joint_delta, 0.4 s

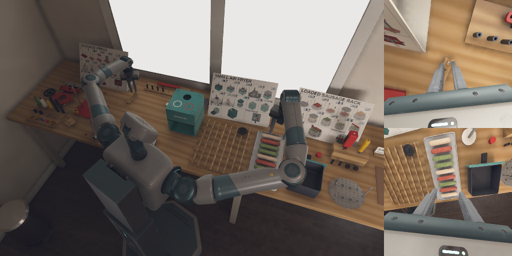R joints 111 53 -92 86 -78 105 -145, 624 -399 318, 0 0 -100, 0 -100 0, 62. L joints 97 67 -113 63 100 -77 33, 588 691 56, -1 0 -100, 63 -78 0, 21. Torso joints 665. Base. Camera -294 -598 1446, 48 40 -78, 61 -79 -4

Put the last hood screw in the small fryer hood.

L501501500507497500506500
